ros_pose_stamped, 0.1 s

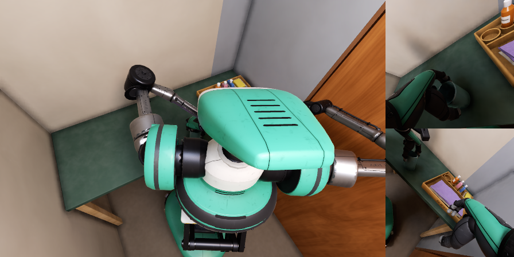R 347 -292 166, -1 0 -100, 74 67 0, 60, tips 15 9 125, 24 85 126, 6 84 126, -10 40 66, -22 39 59. L 323 91 77, 0 1 -100, -72 -70 -1, 64, tips 15 -7 124, 24 -86 125, 7 -86 125, -10 -40 66, -21 -39 59. Base. Camera -205 132 940, 53 -2 -85, 3 -100 4
right_pose: {position: {x: 0.3468, y: -0.2916, z: 0.1665}, orientation: {x: -0.405, y: -0.915, z: 0.002, w: 0.002}}
right_gripper: {position: 0.0600}
right_thumb: {thumb_x: 0.0151, thumb_y: 0.0094, thumb_z: 0.1245}
right_index: {index_x: 0.0238, index_y: 0.0845, index_z: 0.1257}
right_middle: {middle_x: 0.0063, middle_y: 0.0843, middle_z: 0.1255}
right_ring: {ring_x: -0.0098, ring_y: 0.0400, ring_z: 0.0661}
right_little: {little_x: -0.0215, little_y: 0.0390, little_z: 0.0595}
left_pose: {position: {x: 0.3229, y: 0.0909, z: 0.0769}, orientation: {x: -0.921, y: 0.390, z: 0.000, w: 0.003}}
left_gripper: {position: 0.0640}
left_thumb: {thumb_x: 0.0154, thumb_y: -0.0071, thumb_z: 0.1244}
left_index: {index_x: 0.0239, index_y: -0.0858, index_z: 0.1253}
left_middle: {middle_x: 0.0065, middle_y: -0.0863, middle_z: 0.1254}
left_ring: {ring_x: -0.0098, ring_y: -0.0401, ring_z: 0.0660}
left_little: {little_x: -0.0211, little_y: -0.0390, little_z: 0.0593}
base: {forward: 0.0000, left: 0.0000, turn_left: 0.000}

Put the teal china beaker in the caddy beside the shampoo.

right_pose: {position: {x: 0.3468, y: -0.2915, z: 0.1665}, orientation: {x: -0.405, y: -0.915, z: 0.002, w: 0.002}}
right_gripper: {position: 0.0602}
right_thumb: {thumb_x: 0.0149, thumb_y: 0.0095, thumb_z: 0.1245}
right_index: {index_x: 0.0238, index_y: 0.0844, index_z: 0.1259}
right_middle: {middle_x: 0.0063, middle_y: 0.0844, middle_z: 0.1256}
right_ring: {ring_x: -0.0099, ring_y: 0.0399, ring_z: 0.0657}
right_little: {little_x: -0.0207, little_y: 0.0390, little_z: 0.0590}
left_pose: {position: {x: 0.3230, y: 0.0910, z: 0.0772}, orientation: {x: -0.921, y: 0.390, z: 0.000, w: 0.003}}
left_gripper: {position: 0.0562}
left_thumb: {thumb_x: 0.0154, thumb_y: -0.0111, thumb_z: 0.1244}
left_index: {index_x: 0.0239, index_y: -0.0808, index_z: 0.1253}
left_middle: {middle_x: 0.0065, middle_y: -0.0813, middle_z: 0.1254}
left_ring: {ring_x: -0.0099, ring_y: -0.0402, ring_z: 0.0657}
left_little: {little_x: -0.0208, little_y: -0.0390, little_z: 0.0593}
